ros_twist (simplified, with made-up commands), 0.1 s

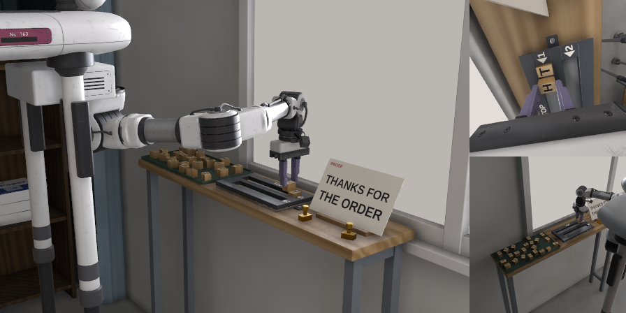R 720 -195 59, 0 0 -100, -100 0 0, 31. Base. Camera -407 -1441 564, 58 77 -25, 80 -60 0

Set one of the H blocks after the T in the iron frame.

twist: {linear: {x: -0.003, y: -0.006, z: -0.042}, angular: {x: 0.00, y: 0.00, z: 0.00}}
gripper: {position: 0.000}
cmd_vel: {linear: {x: 0.000, y: 0.000}, angular: {z: 0.00}}
